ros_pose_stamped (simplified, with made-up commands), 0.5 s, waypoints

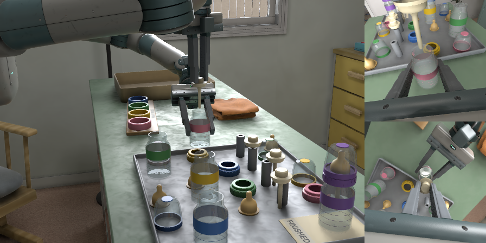R 608 -160 199, 0 -1 -100, 94 35 0, 23. L 608 -164 51, -13 -86 -50, -99 14 0, 56. Base. Camera 259 -1221 442, 26 91 -31, 96 -28 -2
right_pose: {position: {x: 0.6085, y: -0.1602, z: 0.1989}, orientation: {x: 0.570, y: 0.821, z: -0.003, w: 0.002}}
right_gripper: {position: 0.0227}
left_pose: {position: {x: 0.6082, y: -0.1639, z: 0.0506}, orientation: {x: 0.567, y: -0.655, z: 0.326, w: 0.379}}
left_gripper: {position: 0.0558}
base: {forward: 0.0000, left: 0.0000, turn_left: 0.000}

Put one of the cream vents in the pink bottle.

right_pose: {position: {x: 0.6083, y: -0.1606, z: 0.1474}, orientation: {x: 0.570, y: 0.821, z: -0.003, w: 0.002}}
right_gripper: {position: 0.0207}
left_pose: {position: {x: 0.6082, y: -0.1638, z: 0.0506}, orientation: {x: 0.567, y: -0.655, z: 0.326, w: 0.379}}
left_gripper: {position: 0.0503}
